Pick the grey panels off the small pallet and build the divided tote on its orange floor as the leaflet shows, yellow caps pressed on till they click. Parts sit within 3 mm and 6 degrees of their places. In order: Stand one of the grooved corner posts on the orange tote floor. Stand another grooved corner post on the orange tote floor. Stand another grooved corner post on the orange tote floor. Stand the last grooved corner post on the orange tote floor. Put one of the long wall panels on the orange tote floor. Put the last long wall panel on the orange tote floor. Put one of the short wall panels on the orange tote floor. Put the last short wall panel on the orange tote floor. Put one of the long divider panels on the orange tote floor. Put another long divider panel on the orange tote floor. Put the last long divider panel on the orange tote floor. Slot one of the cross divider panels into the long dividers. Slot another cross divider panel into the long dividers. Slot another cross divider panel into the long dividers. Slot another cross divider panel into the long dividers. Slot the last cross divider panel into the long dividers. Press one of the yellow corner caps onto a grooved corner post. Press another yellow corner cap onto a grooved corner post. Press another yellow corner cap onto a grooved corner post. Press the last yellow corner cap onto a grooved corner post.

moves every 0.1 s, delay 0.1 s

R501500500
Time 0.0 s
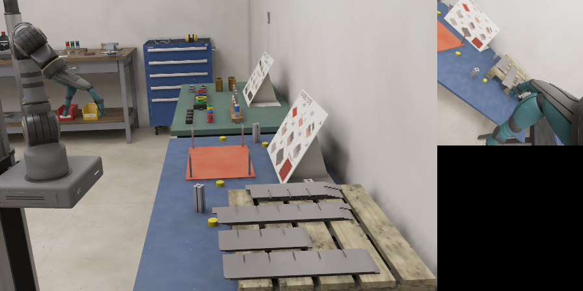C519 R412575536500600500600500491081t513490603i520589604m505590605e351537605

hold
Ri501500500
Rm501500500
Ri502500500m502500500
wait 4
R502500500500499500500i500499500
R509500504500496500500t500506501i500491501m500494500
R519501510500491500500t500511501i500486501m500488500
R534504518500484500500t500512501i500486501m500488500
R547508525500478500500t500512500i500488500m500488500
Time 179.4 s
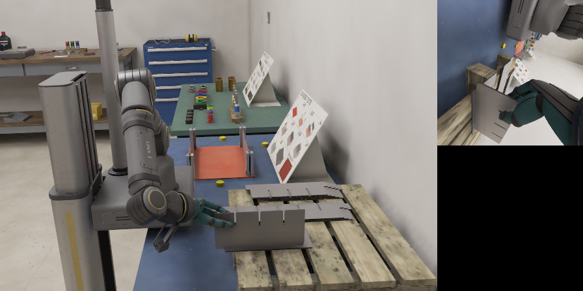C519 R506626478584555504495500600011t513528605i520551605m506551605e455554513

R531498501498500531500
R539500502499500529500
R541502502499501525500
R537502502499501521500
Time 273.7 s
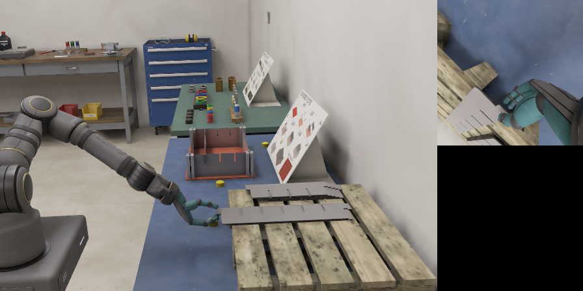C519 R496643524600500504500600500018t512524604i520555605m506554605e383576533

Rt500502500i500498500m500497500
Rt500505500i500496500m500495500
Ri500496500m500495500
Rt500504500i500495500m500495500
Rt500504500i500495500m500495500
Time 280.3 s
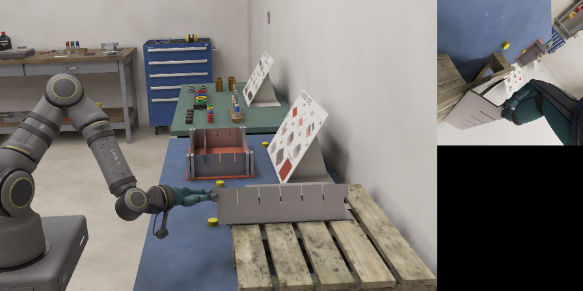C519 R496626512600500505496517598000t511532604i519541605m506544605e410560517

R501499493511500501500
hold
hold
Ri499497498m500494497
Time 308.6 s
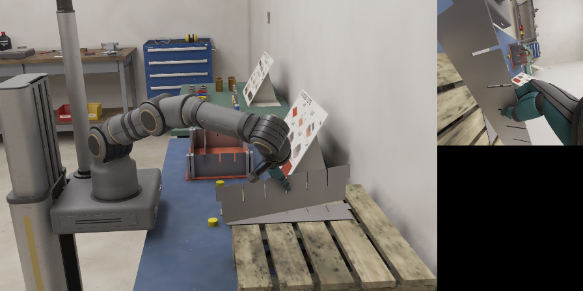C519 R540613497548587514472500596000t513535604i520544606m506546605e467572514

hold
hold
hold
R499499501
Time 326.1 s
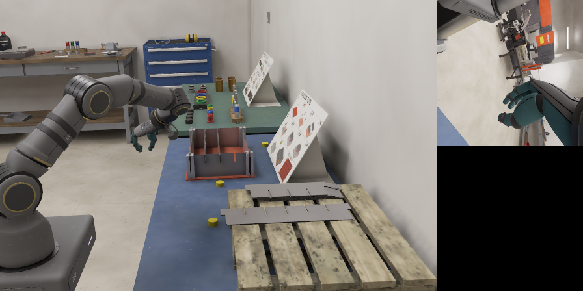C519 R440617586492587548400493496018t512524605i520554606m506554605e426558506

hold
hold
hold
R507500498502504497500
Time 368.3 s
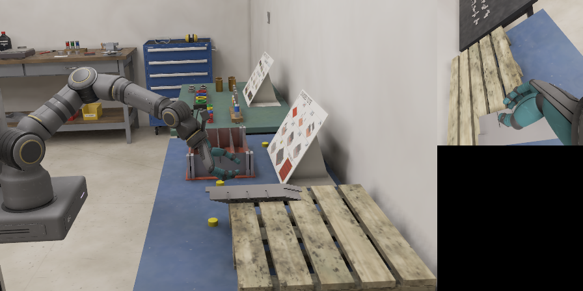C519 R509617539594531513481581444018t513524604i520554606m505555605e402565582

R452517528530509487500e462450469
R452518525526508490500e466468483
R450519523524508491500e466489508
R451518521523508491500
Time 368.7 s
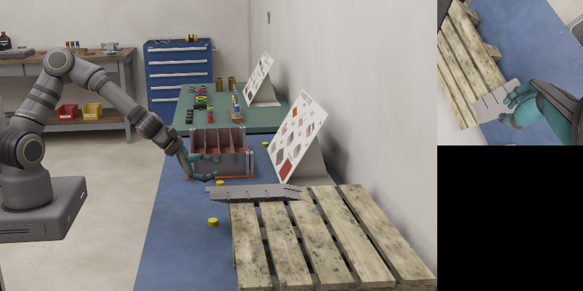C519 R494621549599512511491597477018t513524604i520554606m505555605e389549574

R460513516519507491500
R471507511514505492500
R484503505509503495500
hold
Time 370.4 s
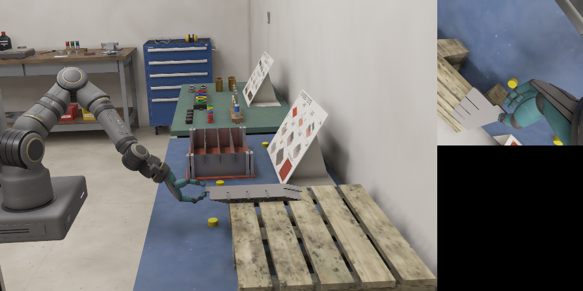C519 R486641555600500504500600500018t513524604i520554606m505555605e388567592

hold
R501499499t500502500i500496499m500497500
Rt500504500i500493499m500495500
Rt500504500i500494500
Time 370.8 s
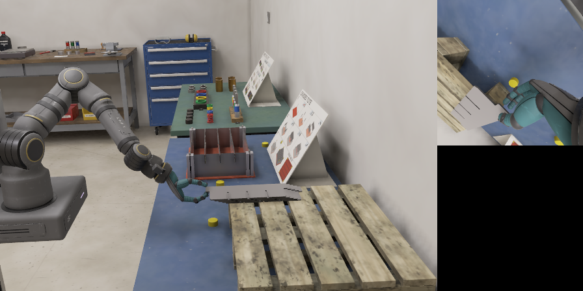C519 R487641555600500504500600500013t513526604i520551605m505553605e389567592

Rt500504500i500496500m500495500
Rt500504500i500495500m500495500
Rt500504500i500495500m500495500
Rt500504500i500495500m500495500
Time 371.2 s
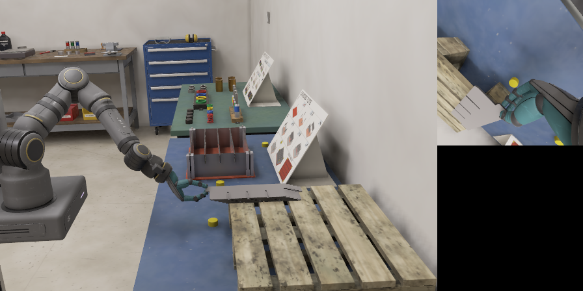C519 R487641555600500504500600500003t513530604i520546606m505547605e389567592

Rt500504500i500500499m500495500
Rt500501500i499498499m500499499
R498500499t501506498i499495498m500498498
R495500499t501512495i498492497m500495496
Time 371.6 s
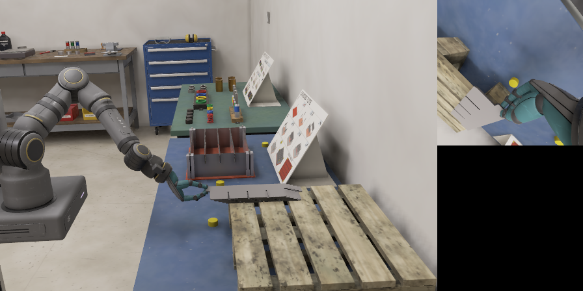C519 R487641555600500504500600500001t513531605i520545605m505545606e389567592

R493500499t502516494i498491497m499493496
R493499499t501511496i498493498m499495498
Rt500503499i499498499m500499499
Rt500499500i500501499m500501500
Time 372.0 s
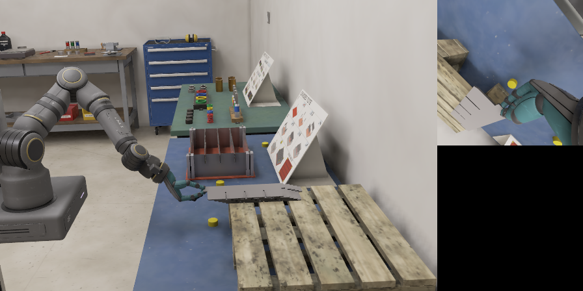C519 R485641555600500504500600500000t513533604i520544606m505545605e388566592

Rt500498500i500502499m500502500
R500500499t500497500i500502500m500502500
Rt500497500i500502500m500503500
Rt500496500i500506500m500505500
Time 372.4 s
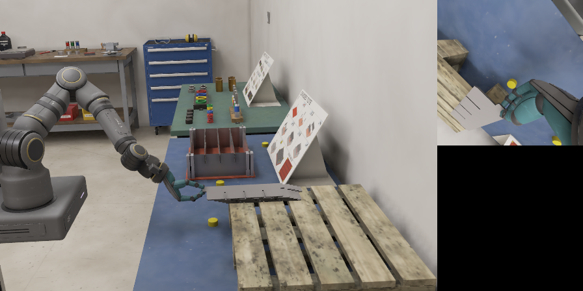C519 R485641555600500504500600500005t513530604i521547605m505547605e388566592

hold
Ri500504500
hold
R501500499
R504500500
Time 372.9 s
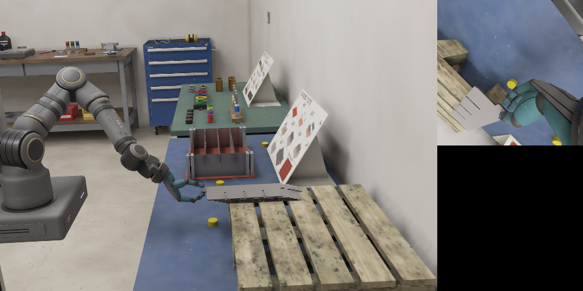C519 R485641555600500504500600500012t513527604i521552605m505551605e388566592

R507500500t500502500i499498500m500498500
R507500500t500504500i499495500m500495500
hold
Rt500504500i500495500m500495500
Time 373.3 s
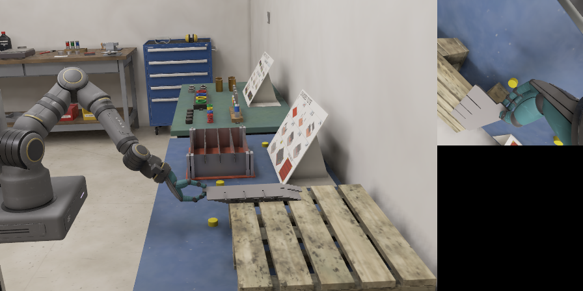C519 R487641556600500504500600500005t513530604i520548605m505548605e389567592

Rt500504500i500495500m500495500
Ri500495500m500495500
Rt500500499i500498500m500499500
Rt500506498i499497499m500497498
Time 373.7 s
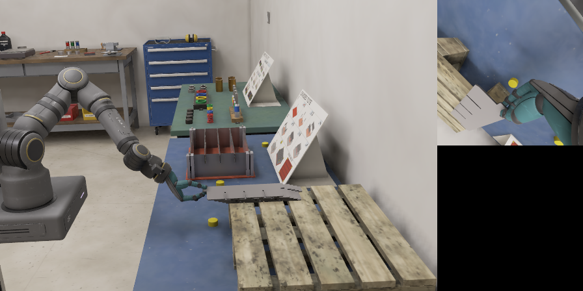C519 R487641555600500504500600500000t513532605i520545606m505545606e389567592

Rt501513495i498495497m500495496
Rt502516494i498494497m499493496
hold
Ri499493497m499493496
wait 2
R500499502500497500500
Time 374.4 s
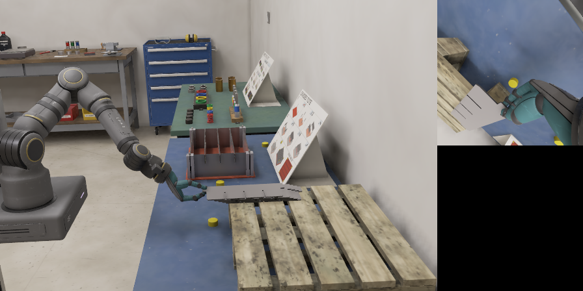C519 R487641555600500504500600500000t513533604i520544605m505544605e389567592

R500499505500494500500
R500498508502492500500
R500496507505493500500
R500491505512496501500
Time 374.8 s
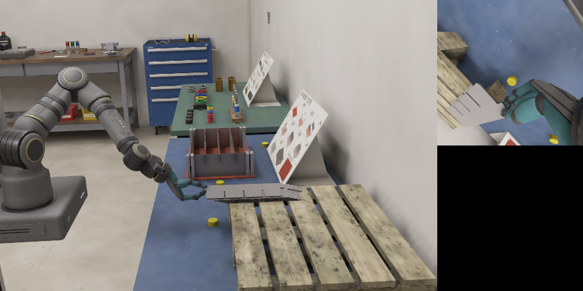C519 R487640558599500511500600502000t513533604i520544605m505544605e390566591

R500486501519500502500
R500482497526503503500
R500480495531505503500
R501480493533505503500
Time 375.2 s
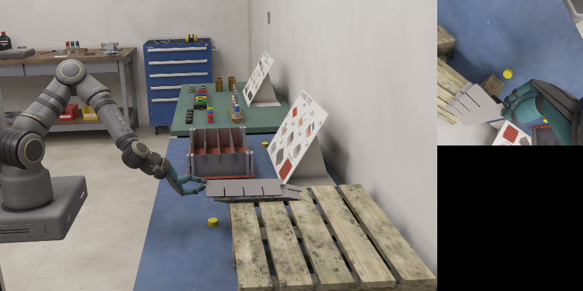C519 R487635558600500509498596527000t513533604i520544605m505544605e392558582

R501480492534505503500
R501481489534503503500
R501482487534502502500
R501484485534501502500
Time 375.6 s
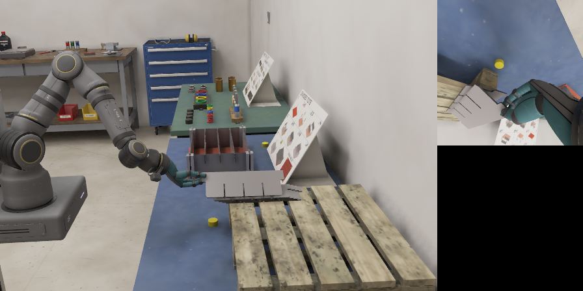C519 R487630555600500504497582557000t513533604i520544605m505544605e394552574

R501485484534500501500
R501487483534499501500
R501489481534499501500
R501492480534499502500
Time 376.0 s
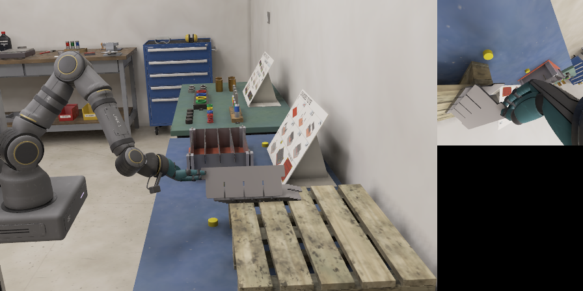C519 R487625550600500504497555583000t513533604i520544605m505544605e400551565

R502493479534500502500
R501495480532500501500e525516479
R501497481530500501500e523517480
R501499484524500501500
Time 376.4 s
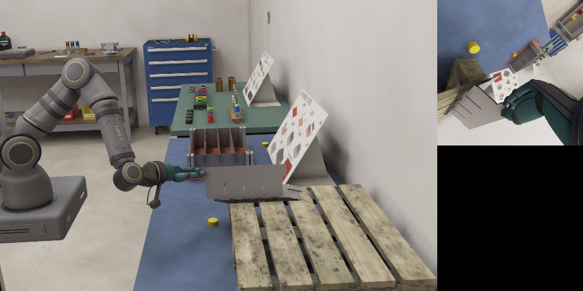C519 R487623544600500504496521598000t513533604i520544605m505544605e408555557

R501500487518500501500
R500500492511500500500
hold
R500501499
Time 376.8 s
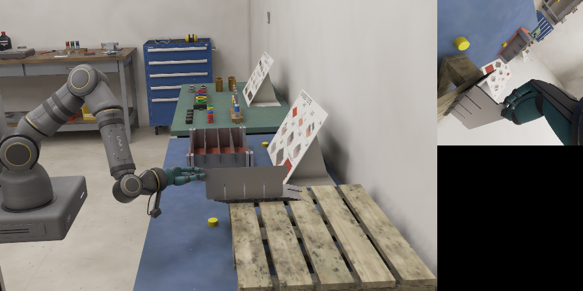C519 R488623540600500504496500600000t512533604i520544605m505544605e413559552

hold
hold
R501501498t503517493i498492497m499492496
R501501497t502513495i498494498m500494497
Rt501504499i499498499m500498499
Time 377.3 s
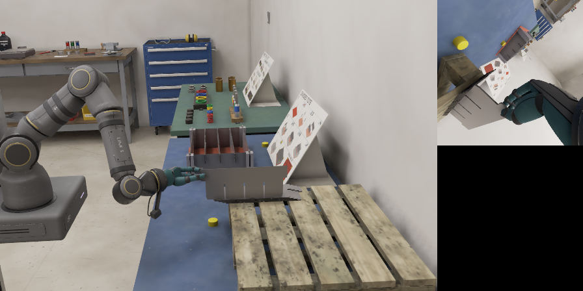C519 R488623540600499504496499600000t512533604i520544605m505544605e414559551

Rt500499500i500501500m500501500
Rt500499500m500502500
Rt500498500i500502500m500502500
Rt500498500i500502500m500503500
Rt500497500i500504500m500503500
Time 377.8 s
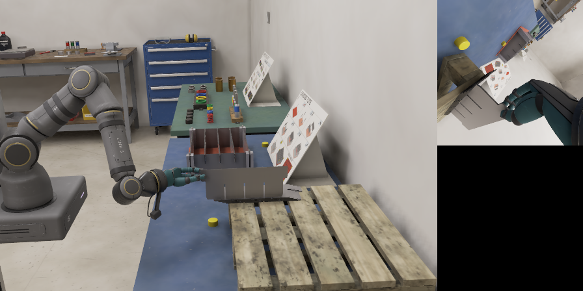C519 R488623539600500504496500600002t512531604i520545605m505546605e414559551

Ri500504500m500504500
Ri500504500
Rt501499500
R500500499500500501500t501499500m500501500
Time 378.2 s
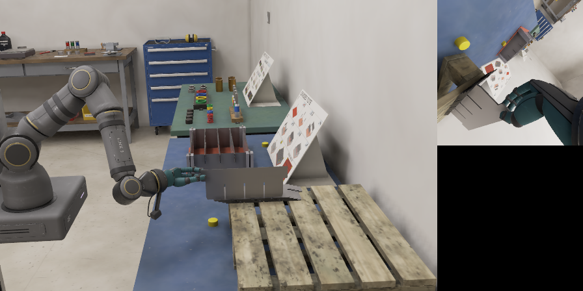C519 R488623539600500504496500600009t512528604i520550605m505550605e414559551

R502499499500500506500i500501500
R505499499499500511500
R509497500499500519500
R512497500499500525500
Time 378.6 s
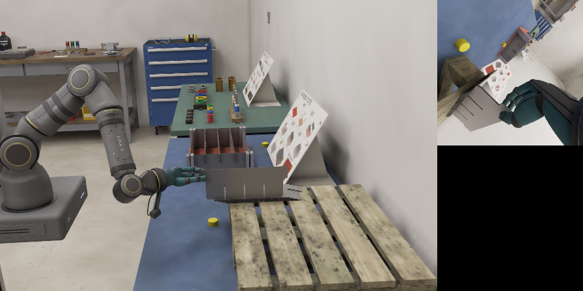C519 R488623539600505504496500600011t513528604i520551605m505551605e413558551

R514496500499500530500
R515496500498500532500
R516496499498500533500
R518496499498500533500e501503506
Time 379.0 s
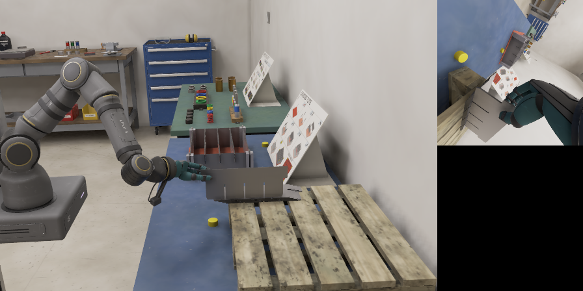C519 R493623540592538505495500600011t513528604i520551605m505551605e408553553

R522497499498501533500
R527498499498501533500
R535500500498501531500
R540501501498501528500
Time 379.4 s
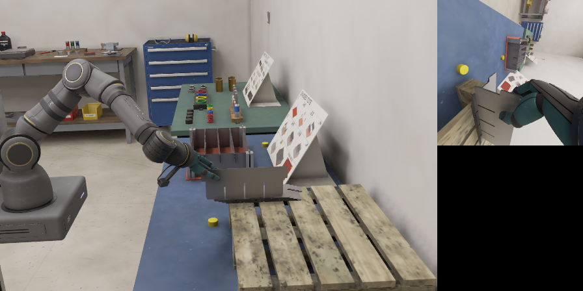C519 R498623540575566504495500600011t513528604i520551605m505551605e410556554

R539502502499501523500
R532502502499501517500t500502500i500498500m500498500
R520502501500500510500t500504500i500496500m500496500
R510501501i500496500
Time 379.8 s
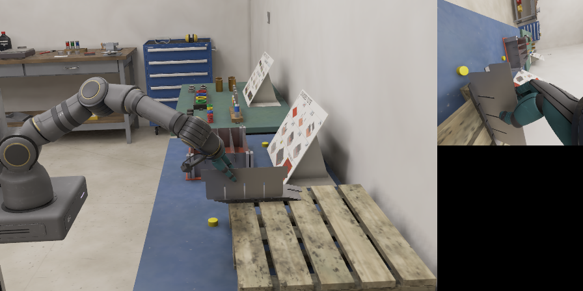C519 R510624540554584502495501600011t513528604i520551605m505551605e421569549

Rt500504500i500495500m500496500
Rt500503500i500495500m500496500
Rt500503500i500495500m500496500
Rt500499500i500497500
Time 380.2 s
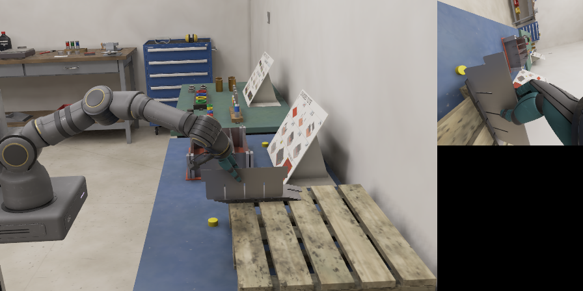C519 R512625540550587502495500600002t513532604i520546606m505546605e423573546

Rt500507498i499497499m500498499
Rt501514494i498495497m499496497
Rt502520492i498493496m499494496
Rt502518492i498492496
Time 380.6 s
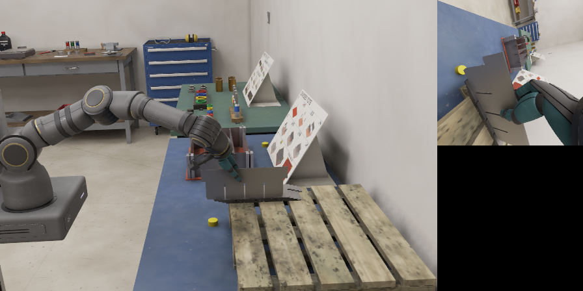C519 R512625540550586502495500600000t513533604i520545605m505545605e423573546

Rt502517493i498491496m500492496
R500498500
R500491500
R500481500
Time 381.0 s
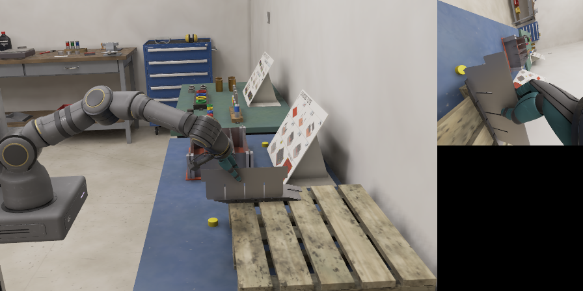C519 R512625540550586502495500600000t513534604i520545605m506545605e423573546

R500470499
R499464499
R499464499
R499470499
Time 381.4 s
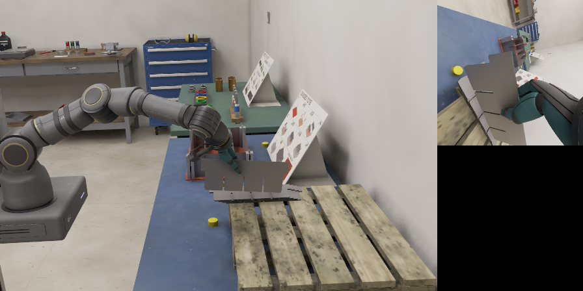C519 R512617540550586502495500600000t513534604i520545605m506545605e422571545

R500481499
R500490499
hold
hold
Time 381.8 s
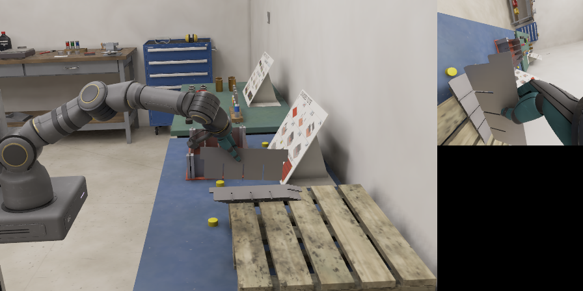C519 R512610540550586502495500600000t513534604i520545605m506545605e421569544

hold
hold
B501507500
B502520500
B503534500
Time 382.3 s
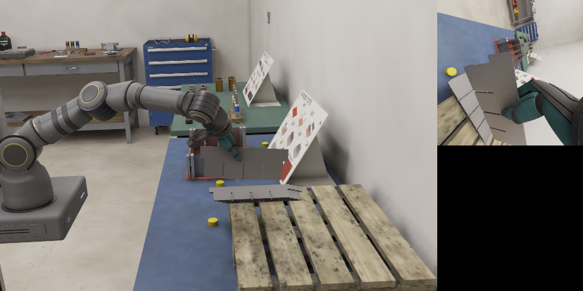C519 R512610540550586503495500600000t513534604i520545605m506545605e421569545

B505546500
B506555500
B506561500
B506563500
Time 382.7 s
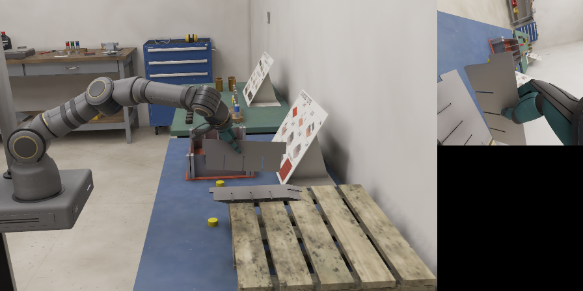C519 R513610558550586503495500600000t513534604i520545605m506545605e422569563

B506561500
B506555500
B505546500
Rt502516493m498491495 B504534500
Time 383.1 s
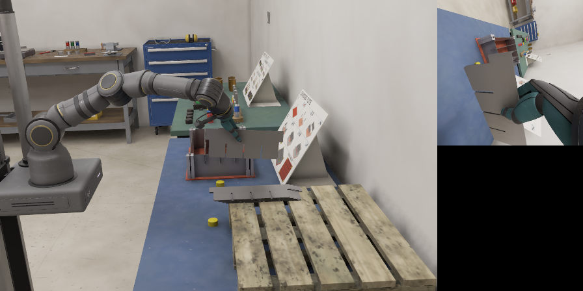C519 R514610585550586502495500600000t513534604i520545605m506545605e423569588

B502521500
hold
hold
hold
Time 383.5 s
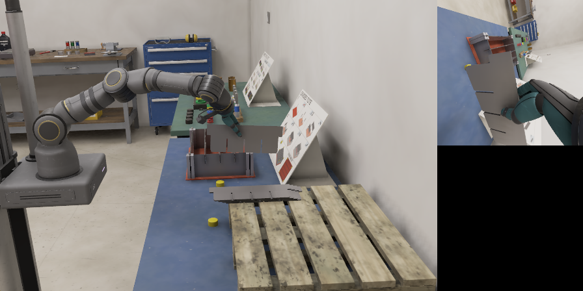C519 R515610595550586502495500600000t513534604i520545605m504545605e423569598

hold
hold
hold
hold
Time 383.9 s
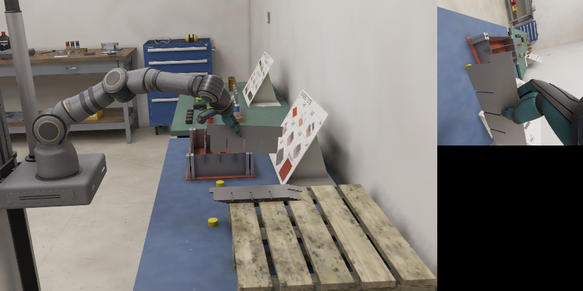C519 R514610594550586502495500600000t513534604i520545605m504544605e423569598

R497499510
R495499522
R491500540501500499500
R488500555
